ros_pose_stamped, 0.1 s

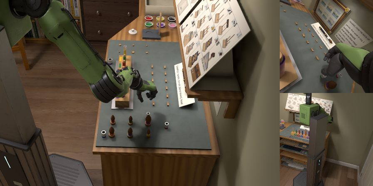R 290 -489 926, 0 -5 -100, 72 -70 3, 29, tips 15 25 124, 23 69 125, 6 69 125, -10 41 66. Base. Camera -717 -719 1972, 69 18 -70, 29 -96 4
pose: {position: {x: 0.2898, y: -0.4892, z: 0.9259}, orientation: {x: 0.921, y: 0.390, z: -0.010, w: 0.021}}
gripper: {position: 0.0293}
thumb: {thumb_x: 0.0150, thumb_y: 0.0247, thumb_z: 0.1245}
index: {index_x: 0.0233, index_y: 0.0691, index_z: 0.1253}
middle: {middle_x: 0.0060, middle_y: 0.0689, middle_z: 0.1251}
ring: {ring_x: -0.0103, ring_y: 0.0406, ring_z: 0.0656}
base: {forward: 0.0000, left: 0.0000, turn_left: 0.000}

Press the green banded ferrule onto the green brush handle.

pose: {position: {x: 0.2645, y: -0.5066, z: 0.8977}, orientation: {x: 0.923, y: 0.386, z: -0.006, w: 0.008}}
gripper: {position: 0.0295}
thumb: {thumb_x: 0.0151, thumb_y: 0.0245, thumb_z: 0.1245}
middle: {middle_x: 0.0062, middle_y: 0.0684, middle_z: 0.1251}
ring: {ring_x: -0.0102, ring_y: 0.0406, ring_z: 0.0657}
base: {forward: -0.0001, left: 0.0000, turn_left: -0.001}
